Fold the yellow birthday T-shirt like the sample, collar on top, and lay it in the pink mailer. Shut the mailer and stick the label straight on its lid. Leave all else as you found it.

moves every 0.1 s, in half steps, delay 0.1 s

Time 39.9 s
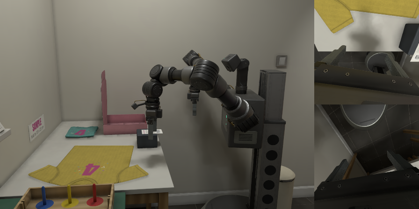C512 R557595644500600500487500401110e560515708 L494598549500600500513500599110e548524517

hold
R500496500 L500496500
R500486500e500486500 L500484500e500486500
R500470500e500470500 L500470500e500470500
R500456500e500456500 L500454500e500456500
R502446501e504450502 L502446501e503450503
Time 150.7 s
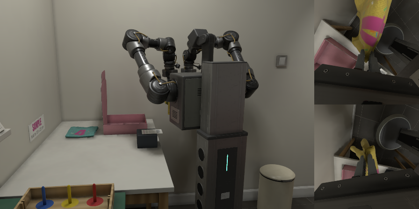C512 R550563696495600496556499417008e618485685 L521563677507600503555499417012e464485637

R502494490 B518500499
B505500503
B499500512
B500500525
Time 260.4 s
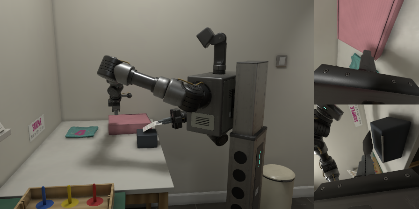C512 R502598608407512465512599501000e600639666 L436597650490582557514558419000e447519551

L501500498
hold
hold
hold
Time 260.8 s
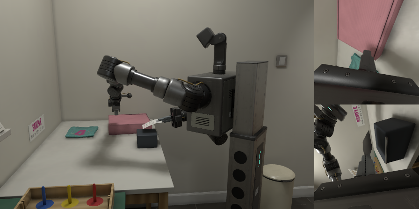C512 R502597608407510465511599501000e600639667 L436597649490582557514558419000e447519551

R492496527501498498500
R483492558502498496500
R477488580500498496500
R477488580501498494500
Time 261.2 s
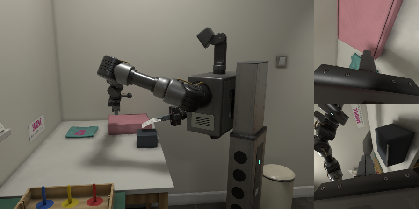C512 R499596617407512464512599501000e595628687 L436598649490582557514558419000e447519551

R481488577501498494500e481384634
R479486576501498494500
R479488576501498494500
R476488577501498494500
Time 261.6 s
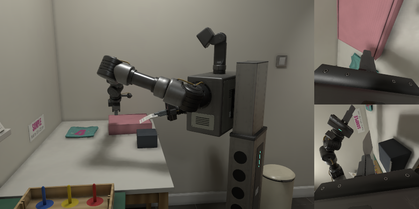C512 R494593633408516463516599502000e593607710 L436597649490582557514558419000e447519551

R469494578501496494500
R459496580501496492500
R454498582501498492500
R452498582501498492500
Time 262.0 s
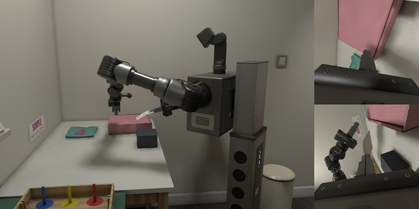C512 R487592649410520461521598503000e594592719 L436597649490582557514558419000e447519551

R452500582501498492500
R451500583502498490500
R451500583502498490500
R450500581501498492500
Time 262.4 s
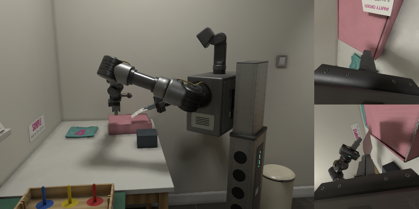C512 R477592665412526460527596504000e593584723 L436597649490582557514558419000e447519551

R450506567501498492500
R448512551501498492500
R449516540501498494500e462482496
R449518540502500495500 L500500500
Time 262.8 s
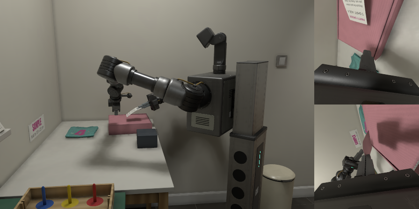C512 R468594676414531459531595505000e588581723 L436597649490582557514558419000e447519551

R448516542502500495500
R450514539501500494500
R469510525501500494500
R487502509
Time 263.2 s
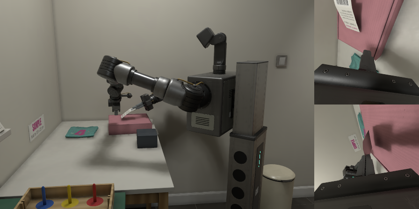C512 R458597684416534458535593506000e580578721 L436597649490582557514558419000e447519551

hold
hold
hold
R500510500 L507504523496500498500
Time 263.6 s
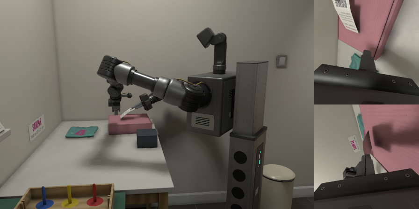C512 R458597684416535459536593506000e578577721 L436597649490582557514558419000e447519551

R500518500 L515508544494500499500
R504524502 L519512559492500499500
R505522502502502496500 L519512559492500499500
R508522501502502490500 L518510557492500499500
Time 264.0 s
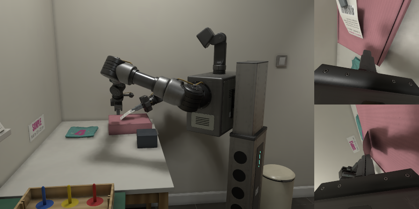C512 R458601685416536459537593507000e579579721 L439600660492585553514553417000e450520564

R511522500503500484500 L518510557492500499500e532502576
R513526501503500479500 L513518569
R510524502503500479500 L507526582
R506526501503500479500 L503532589
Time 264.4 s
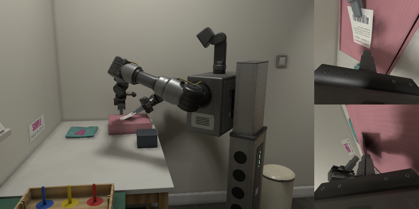C512 R460606685421547460548587508000e577576721 L442603673492587549515550415000e457524580

R504522502504500482500 L502528582
R503514499503500488500 L502516554
hold
hold
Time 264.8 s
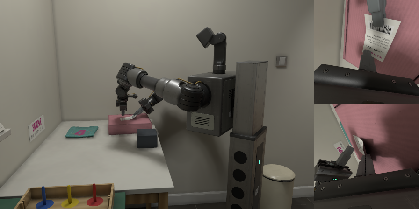C512 R461609685425554461555583509000e574573720 L442607685492587549515550415000e463529591

R501498498
hold
hold
L500508500
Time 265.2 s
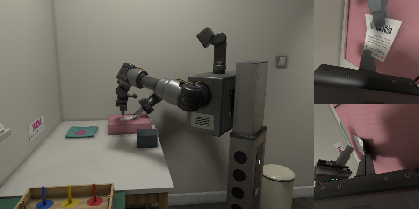C512 R461609685425554461555583509000e574573720 L442607684492587550515550415000e463530591

L499516497
L500524496
L500522496
L501522494
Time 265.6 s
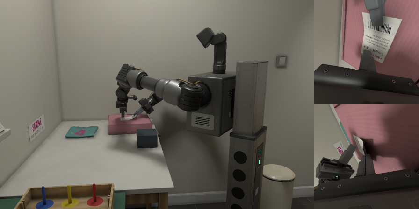C512 R461609685425554461555583509000e574573720 L442611684492586550515550415000e462532591

L500520496
L502514496
hold
hold
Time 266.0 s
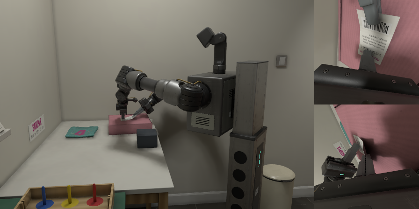C512 R461609685425554461555583510000e574573720 L442613683492586550515551415000e461533590

hold
R500500500500500500513 L500504500
hold
R500498500
hold
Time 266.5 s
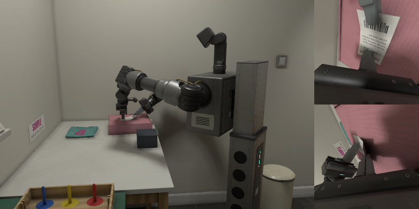C512 R461609685425554461555583509005e574573720 L442613683492586550515550415000e461533590

hold
hold
hold
R510494502
R520488505
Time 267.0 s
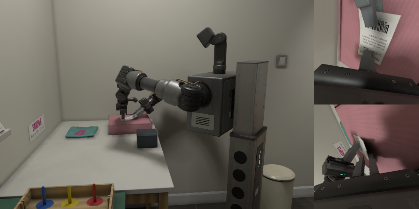C512 R461608685425554461555583510013e575573721 L442613683492586550515550415000e461533590

R528484506
R532482508
R539476507
R541474507
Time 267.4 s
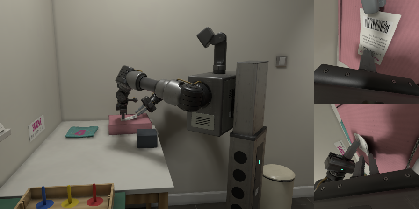C512 R466605686425554461555583510013e579572723 L442613683492586550515550415000e461533590

R529482504
hold
hold
hold
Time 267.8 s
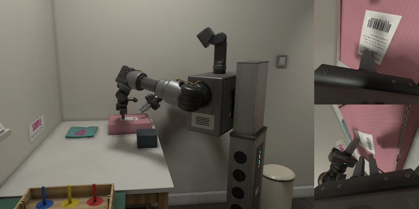C512 R472602687425554461555583509013e584570725 L442613683492586550515550415000e461533590

hold
R516484498500500500540 L503494499
R534468498500500500540 L511486500
R545458498500500500540 L535484505
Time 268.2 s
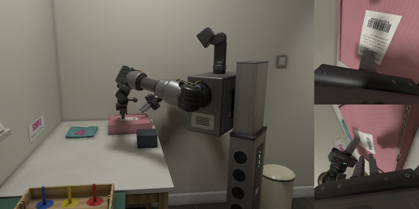C512 R472601686425554461555583509013e585570725 L442613683492586550515550415000e461533590

R546456496500500500540 L555490509
R546458496500500500540 L549504509
R544458496500498500528 L526512505e508498510
R544460496 L508516501
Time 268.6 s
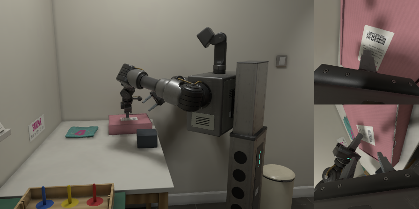C512 R483592686425554461555583509073e594565729 L451611685492586550515550415000e463531591

R539462496 L502512501
R528474497
L500506500
hold
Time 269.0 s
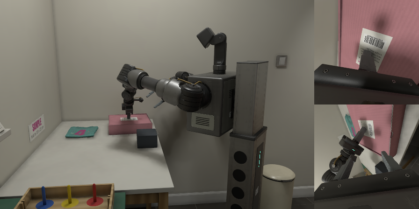C512 R489585685425554461555583510080e599562730 L451613685492586550515550415000e463531592

hold
hold
hold
L500494500
L506486501
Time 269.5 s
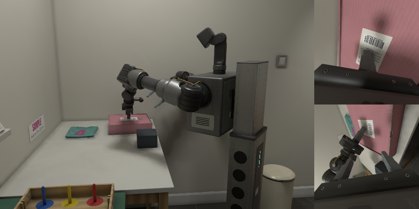C512 R489585685426554461555583510080e599562730 L451613685492586550515550415000e463531592

L533484504
L558490508
L553502509
L530512507
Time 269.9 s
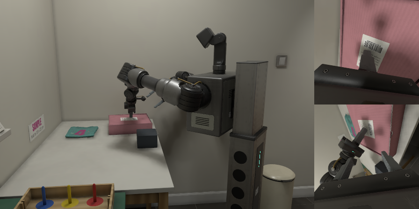C512 R489585685426554461555583510080e599562730 L459611686492586550515550415000e465529593

L508518501
R498500499 L503516499
hold
L501506498
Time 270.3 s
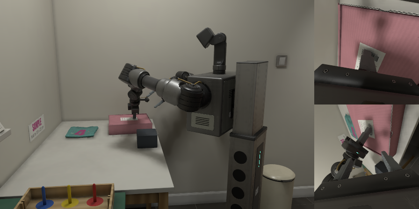C512 R489585685426554461555583510080e599562730 L461613687492586550515550415000e465531594

hold
hold
L500484496
L500464491
L500448489
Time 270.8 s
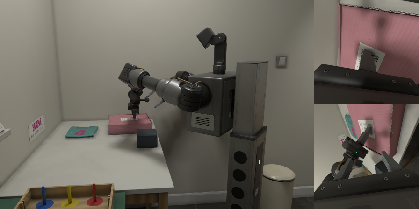C512 R489586685426554461555583510080e599562730 L461612686492586550515550415000e465529593

L502448490
L502464495
hold
hold
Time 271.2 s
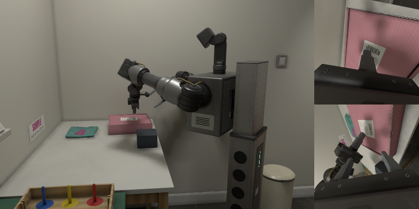C512 R489585685426554461555583510080e599562730 L461603685492586550515550415000e464524591

hold
hold
L489486460500500500540e481476465
L479472420502500501540
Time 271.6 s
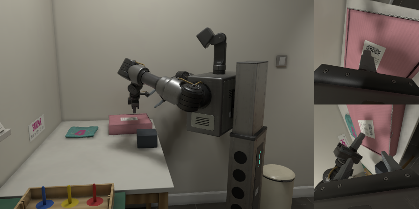C512 R489585685426554461555583510080e599562730 L461603685492587550515550415000e465524591

L469462394502500501540
L472464393502500501540
L472466397500500500540
L473466400500500500540e471468399
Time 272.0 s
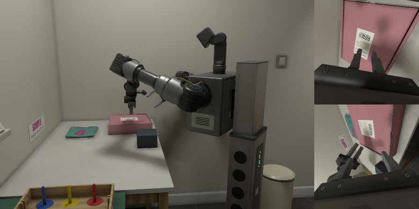C512 R489585685426554461555583510080e599562730 L456596664491586551515551416042e454515569

L472464397500500500531e477468395
L472464397e481474392
L472466397e483480391
L472466397500500500500e489484388
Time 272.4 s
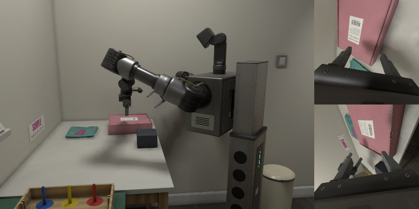C512 R489585685426554461555583510080e599562730 L450589644491585551515552416080e450510547

L474466398e496486388
L474466398e501490386
L472464397502500501500e507494387
L473468404e510500395
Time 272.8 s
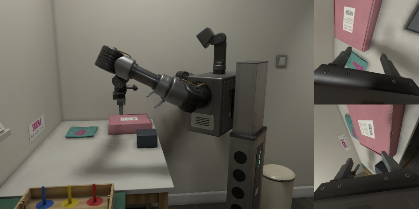C512 R489585685426554460555583510080e599562730 L445583626491585552515552416080e449508530

L482480437
L494492475
hold
L500500504
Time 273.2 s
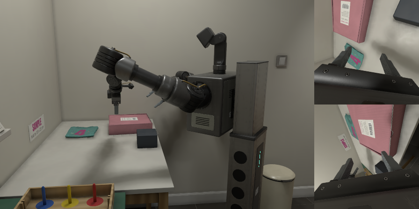C512 R489585685426554461555583510080e599562730 L442579613491585553514553417080e451509516

hold
L501500498501500498500
hold
hold
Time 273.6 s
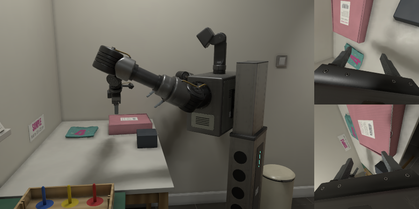C512 R489585685426554461555583510080e599562730 L442579613491585552514553416080e451508516

hold
hold
hold
hold
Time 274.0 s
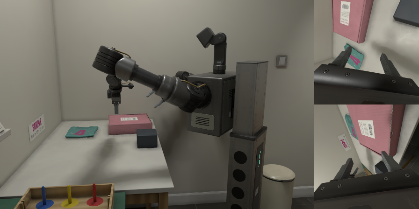C512 R489585685426554461555583510080e599562730 L442579613491585552515553417080e451509516

hold
hold
hold
hold
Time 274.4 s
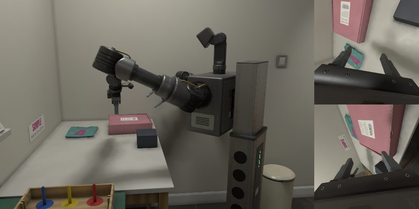C512 R489585685426554461555583510080e599562730 L442579613491585552515553417080e451509516

hold
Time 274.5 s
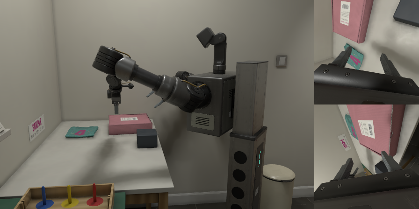C512 R489585685426554461555583510080e599562730 L442579613491585552515553417080e451509516

hold
hold
hold
hold
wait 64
done
